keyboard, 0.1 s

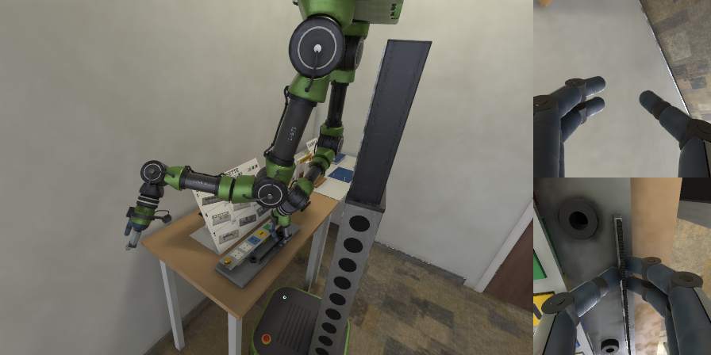R 103 728 826, 5 99 -14, 82 -12 -56, 0, tips 0 -9 145, 12 9 146, -12 9 147. L -398 561 612, -49 87 4, 28 20 -94, 34, tips 0 26 146, 12 -25 147, -12 -25 146. Base. Camera 1568, 3 46 89, 100 -6 0

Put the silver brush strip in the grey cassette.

R> z2 thumb 0 -1 0 index 0 1 0 middle 0 1 0
